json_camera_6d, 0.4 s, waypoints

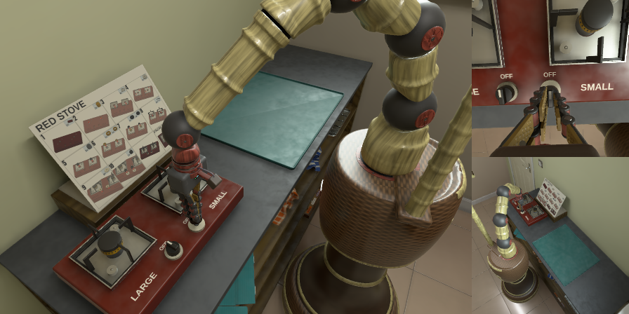R -111 148 855, 1 74 67, 53 -58 62, 11. Base. Camera 816, -2 -74 -67
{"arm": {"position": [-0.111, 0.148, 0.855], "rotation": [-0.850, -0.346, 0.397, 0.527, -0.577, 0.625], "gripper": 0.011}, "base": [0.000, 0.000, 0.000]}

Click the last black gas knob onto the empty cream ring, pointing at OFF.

{"arm": {"position": [-0.111, 0.156, 0.862], "rotation": [-0.856, -0.335, 0.395, 0.517, -0.582, 0.627], "gripper": 0.000}, "base": [0.000, 0.000, 0.000]}
